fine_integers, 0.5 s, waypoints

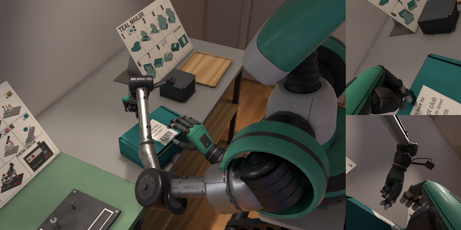R 419 -70 837, 93 -17 -33, 32 -6 95, 46, tips 16 17 123, 21 78 126, 4 78 125, -13 79 122, -27 81 109. L 551 -85 846, -8 6 -100, -75 65 10, 0, tips 15 -67 113, 23 -43 122, 5 -37 118, -10 -44 56, -22 -42 51. Base. Camera 19 682 1635, 36 -68 -64, -89 -46 -1
41877,-7033,83728,15499,12929,9272,4592,1595,1726,12329,2089,7834,12553,419,7803,12536,-1251,7888,12175,-2744,8060,10941,55070,-8467,84608,12858,-28138,-1372,0,1521,-6676,11269,2254,-4283,12200,506,-3700,11759,-977,-4352,5585,-2158,-4161,5109,0,0,0

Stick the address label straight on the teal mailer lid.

41944,-7123,84283,15580,13099,9091,6677,1179,-326,12296,2085,7841,12550,423,7810,12532,-1246,7852,12126,-2784,8013,10939,55115,-8523,84539,12874,-28121,-1444,0,1850,-7541,10722,1796,-3205,11581,400,-3470,11562,-991,-4323,5584,-2192,-4173,5179,-8,39,0
